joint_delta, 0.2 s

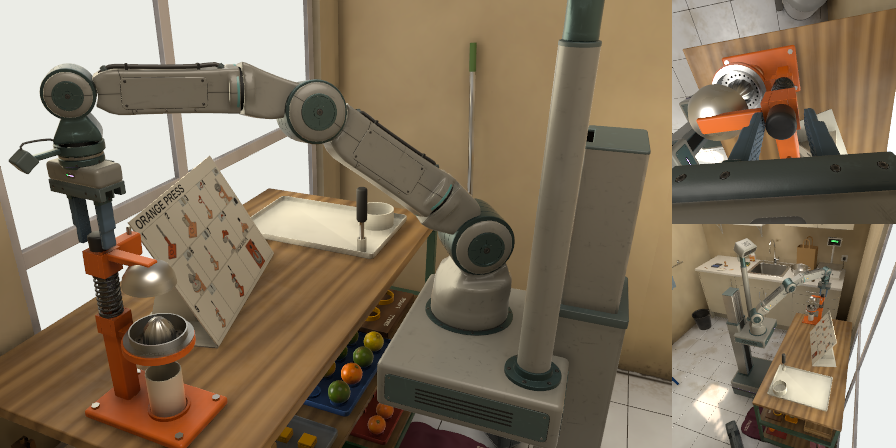R joints -30 45 17 43 -11 93 -42, 571 388 317, -1 2 -100, 99 -10 -1, 42. Torso joints 490. Base. Camera -108 1010 702, 37 -84 -40, -92 -40 -1

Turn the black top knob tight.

R518502548502467503234500 B500500500
